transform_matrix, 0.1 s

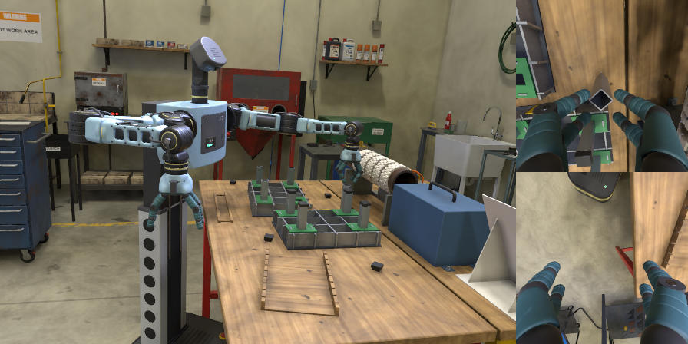R 274 -508 213, 0 0 -100, 91 41 0, 112, tips 19 -64 131, 19 64 131, -19 64 131, -19 -64 131. L 591 364 167, 0 0 -100, 90 43 0, 31, tips 19 24 131, 19 -24 131, -19 -24 131, -19 24 131. Base. Camera 820 -1365 619, -34 91 -25, 93 37 6
right matrix: -0.408 0.913 -0.001 0.274 0.913 0.408 0.001 -0.508 0.002 -0.001 -1.000 0.213; gripper: 0.112; thumb: 0.019 -0.064 0.131; index: 0.019 0.064 0.131; middle: -0.019 0.064 0.131; ring: -0.019 -0.064 0.131
left matrix: -0.435 0.901 0.001 0.591 0.901 0.435 -0.002 0.364 -0.002 0.000 -1.000 0.167; gripper: 0.031; thumb: 0.019 0.024 0.131; index: 0.019 -0.024 0.131; middle: -0.019 -0.024 0.131; ring: -0.019 0.024 0.131
base: 0.000 0.000 0.000

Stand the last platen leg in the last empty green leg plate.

right matrix: -0.408 0.913 -0.001 0.274 0.913 0.408 0.001 -0.508 0.001 -0.001 -1.000 0.213; thumb: 0.019 -0.065 0.131; index: 0.019 0.065 0.131
left matrix: -0.435 0.901 0.001 0.591 0.901 0.435 -0.002 0.364 -0.002 0.000 -1.000 0.164; index: 0.019 -0.023 0.131; middle: -0.019 -0.023 0.131
